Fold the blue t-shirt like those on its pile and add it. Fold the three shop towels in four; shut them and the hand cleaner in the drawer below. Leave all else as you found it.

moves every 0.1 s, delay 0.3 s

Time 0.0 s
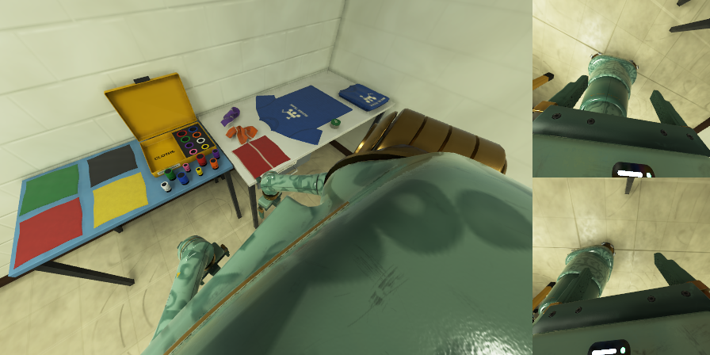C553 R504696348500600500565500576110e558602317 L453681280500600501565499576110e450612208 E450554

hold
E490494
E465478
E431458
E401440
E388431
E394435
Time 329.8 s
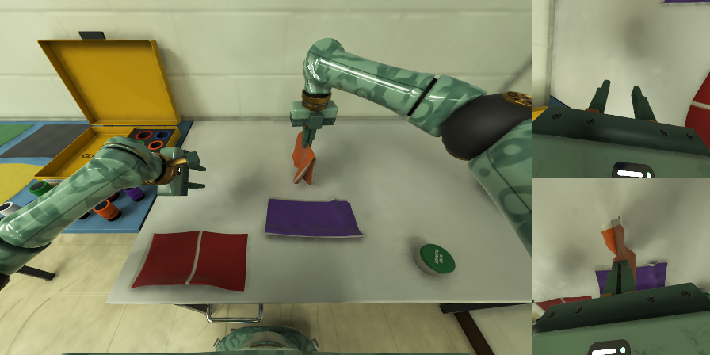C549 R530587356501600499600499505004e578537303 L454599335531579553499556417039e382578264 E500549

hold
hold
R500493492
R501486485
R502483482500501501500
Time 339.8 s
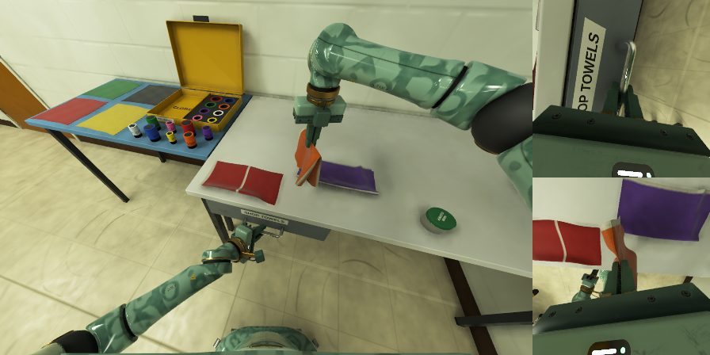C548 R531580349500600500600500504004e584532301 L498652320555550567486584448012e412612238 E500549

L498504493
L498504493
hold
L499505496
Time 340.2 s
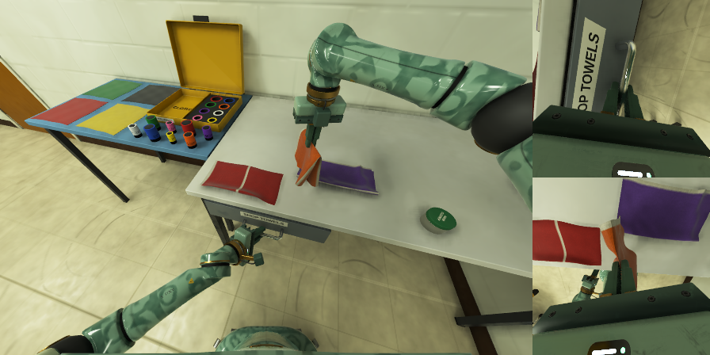C548 R531580349500600500600500504004e584532301 L497652318555550567486584448012e412612236 E500549

hold
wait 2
L498504495
L497503490
L495502483
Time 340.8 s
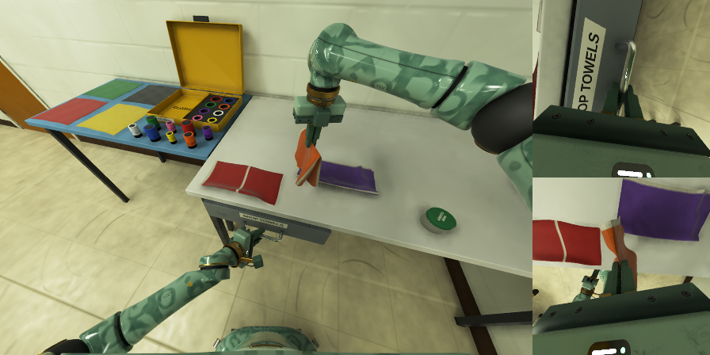C548 R531580349500600500600500504004e584532301 L497652317555550567486585448012e411612236 E500549

L494501477
L493501473
L493501472
L493500472
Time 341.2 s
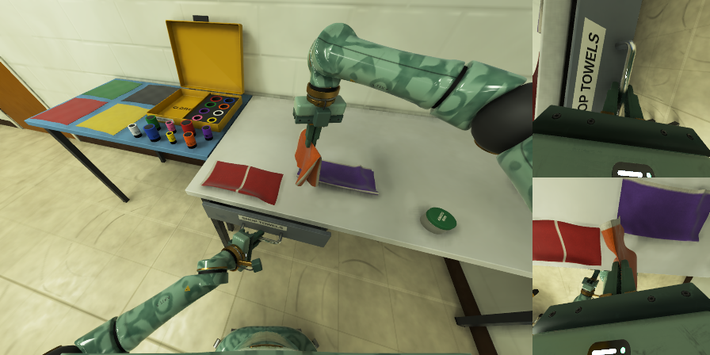C549 R531580349500600500600500504004e584532301 L496652313555550567486584448012e409612230 E500549

L493500472
L493500472
L493500472
L493500472
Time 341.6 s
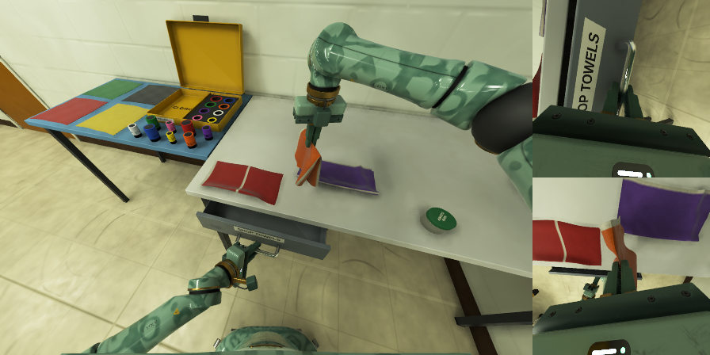C549 R531580349500600500600500504004e584532301 L493652302554550567486584448012e406610220 E500549

L493500472
L493500473
L493500473
L493500473
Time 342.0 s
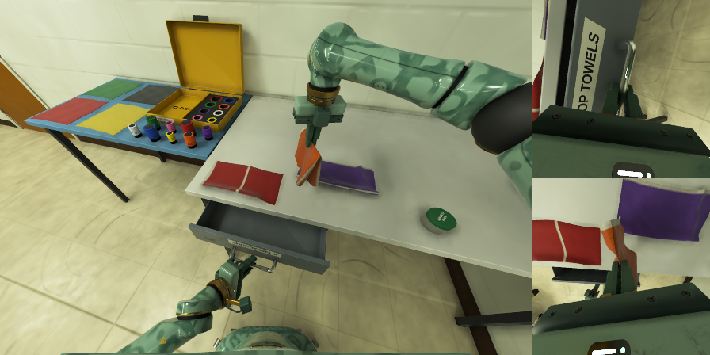C549 R531580349500600500600500504004e584532301 L490652291554550567486584448012e404607209 E500549

L493500472
L494500475
L495500480
L497500488
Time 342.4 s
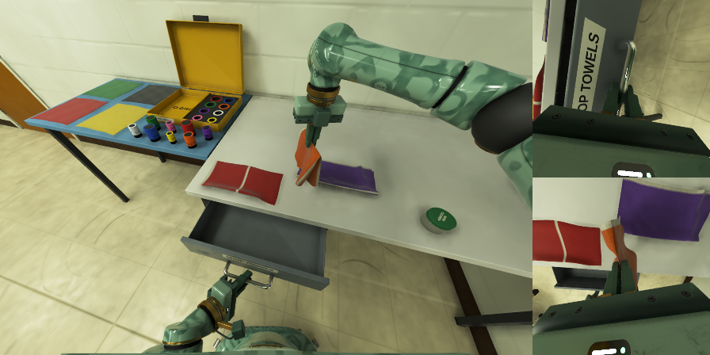C549 R531580349500600500600500504004e584532301 L486652280554550567486584448012e402602199 E500549

L499500494
hold
hold
L500500497
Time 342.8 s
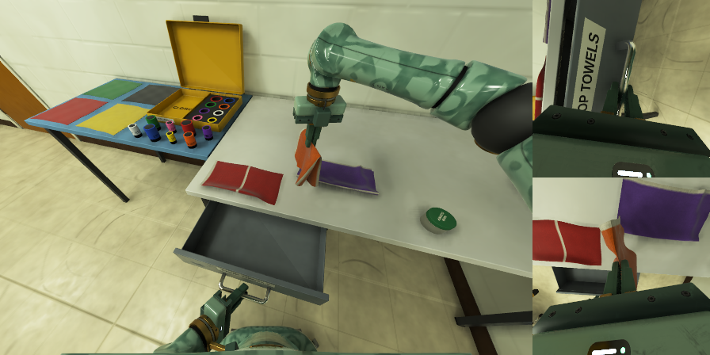C549 R531580349500600500600500504004e584532301 L485652274554550567486584448012e402600193 E500549

L499500495
L498500493
L498500493
L499500493
L498500493
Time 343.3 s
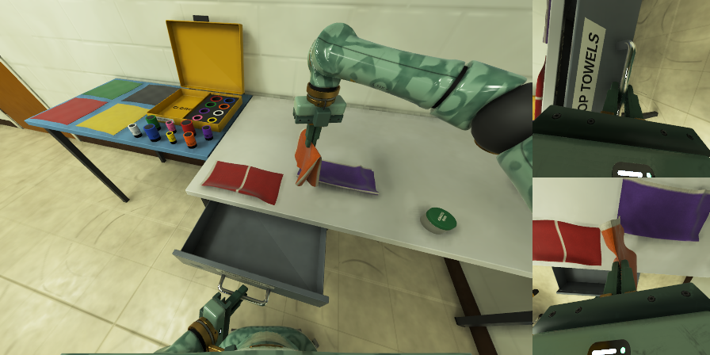C549 R531580349500600500600500504004e584532301 L484652273554550567486584448012e402599192 E500549

L498500492
L498500493
L499500493
L499500493
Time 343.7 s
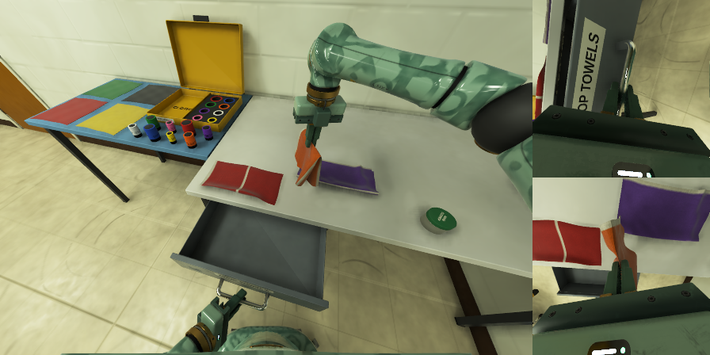C549 R531580349500600500600500504004e584532301 L483652270554550567486584448012e402597190 E500549

L498500492
L498500492
L499500493
L499500493
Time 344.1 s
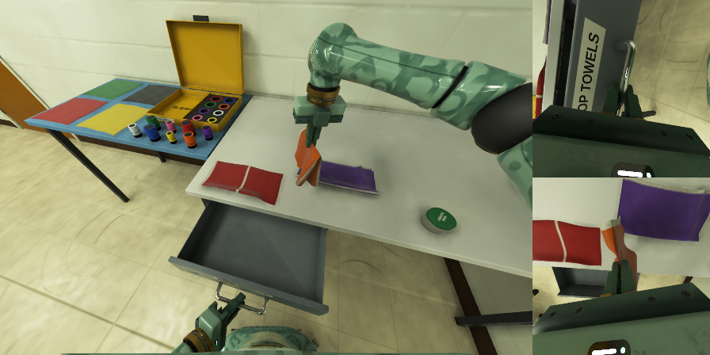C549 R531580349500600500600500504004e584532301 L483652268554550567486584448012e402596187 E500549

L499500493
L499500493
L499500493
L499500492
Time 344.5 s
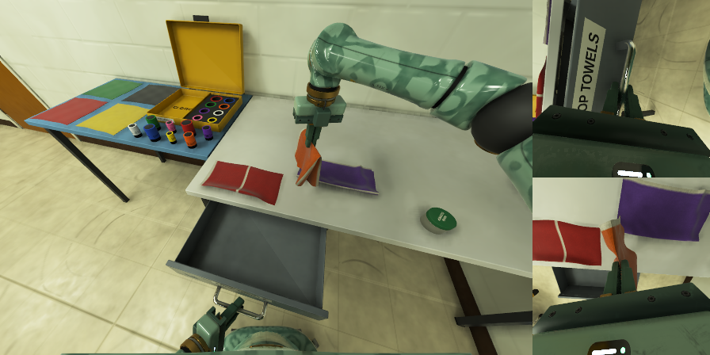C549 R531580349500600500600500504004e584532301 L482652265554550567486584448012e403594185 E500549

L499500493
L499500493
L499500493
L499500493
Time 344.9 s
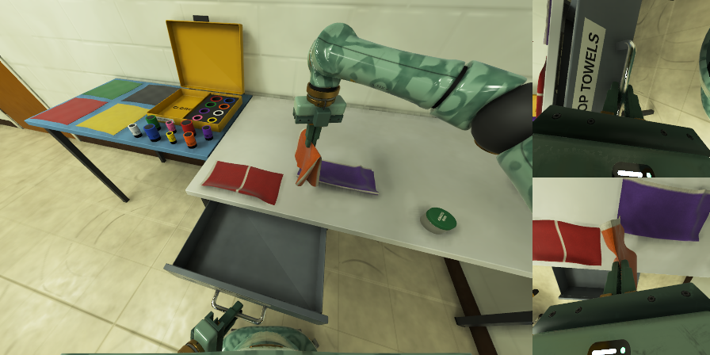C549 R531580349500600500600500504004e584532301 L481652263554550567486584448012e403593182 E500549

L499500492
L499500492
L499500493
L499500493
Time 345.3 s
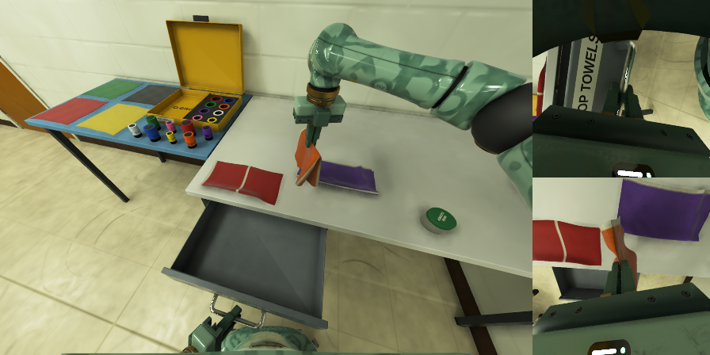C549 R531580349500600500600500504004e584532301 L481652261554550567486584448012e404591179 E500549

L499500493
L499499493
L499499494
L500499496500501500500
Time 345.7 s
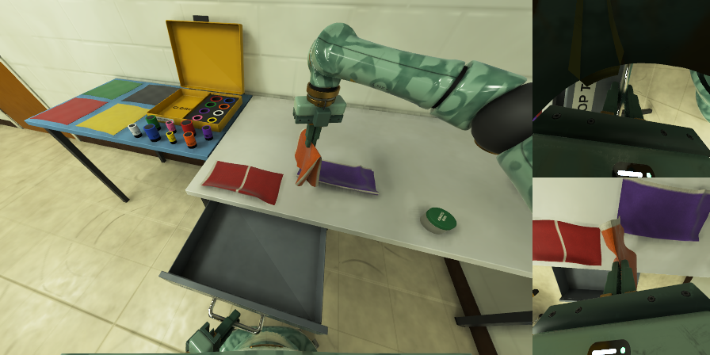C549 R531580349500600500600500504004e584532301 L480652258554550567486584448012e405589177 E500549

hold
hold
R494499495500501500500
R487500490500502500500
R479500484500503500500
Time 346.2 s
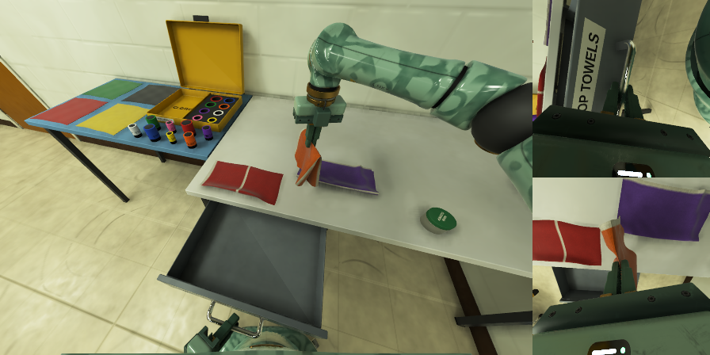C549 R531580349500600500600500504004e584532301 L480652257554551567486584448012e405588176 E500549

R474500480500504500500
R471499477500504500500
R470499477500504500500
R470500477500505501500
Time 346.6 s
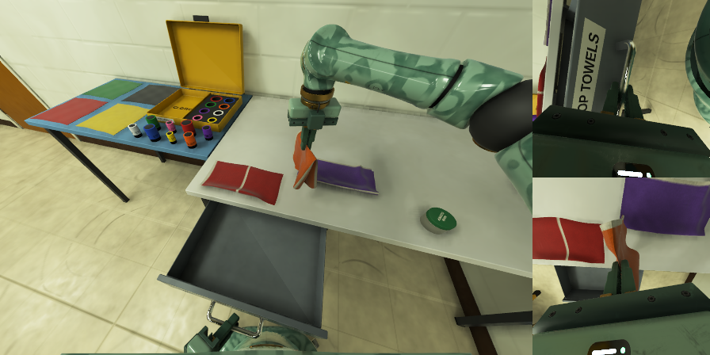C549 R525580345500600500600500501004e582530301 L480652257554551567486584448012e405588176 E500549

R470500478500505501500
R471499478500504501500
R471499478500504500500
R470500477500504500500
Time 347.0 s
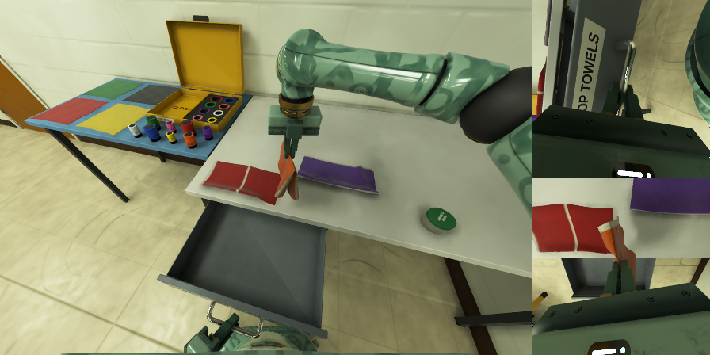C549 R512581335500600500600500494004e576528303 L480652257554551567486584448012e405588176 E500549

R470500477500505500500
R471500477500505501500
R471500478500504501500
R469504482500504501500e475503501
